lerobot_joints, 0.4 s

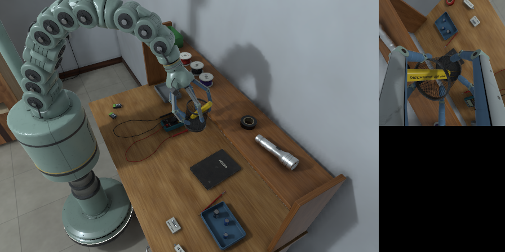R joints 35 11 2 16 -10 21 -126, 495 -406 1188, 24 -31 -92, 1 95 -32, 80, tips 0 -47 191, 39 -13 191, 27 38 191, -27 37 191, -46 -15 191. Torso joints 221. Camera 140 -1009 1861, 33 61 -72, 88 -48 0
{"j1.pos": 35.1, "j2.pos": 11.2, "j3.pos": 1.9, "j4.pos": 15.6, "j5.pos": -10.2, "j6.pos": 20.7, "j7.pos": -126.5, "grip.pos": 44, "thumb_x.pos": 0.0, "thumb_y.pos": -47.3, "thumb_z.pos": 190.8, "index_x.pos": 39.2, "index_y.pos": -12.7, "index_z.pos": 190.8, "middle_x.pos": 27.4, "middle_y.pos": 37.7, "middle_z.pos": 191.1, "ring_x.pos": -26.5, "ring_y.pos": 36.5, "ring_z.pos": 191.5, "little_x.pos": -46.3, "little_y.pos": -15.0, "little_z.pos": 191.5, "t1.pos": 220.8}

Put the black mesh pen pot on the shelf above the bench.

{"j1.pos": 27.5, "j2.pos": 13.3, "j3.pos": 4.3, "j4.pos": 11.3, "j5.pos": -7.0, "j6.pos": 22.6, "j7.pos": -142.1, "grip.pos": 36, "thumb_x.pos": 0.0, "thumb_y.pos": -38.8, "thumb_z.pos": 189.8, "index_x.pos": 28.1, "index_y.pos": -5.7, "index_z.pos": 187.7, "middle_x.pos": 14.4, "middle_y.pos": 23.7, "middle_z.pos": 187.6, "ring_x.pos": -13.6, "ring_y.pos": 22.5, "ring_z.pos": 187.5, "little_x.pos": -30.3, "little_y.pos": -6.0, "little_z.pos": 188.5, "t1.pos": 220.8}
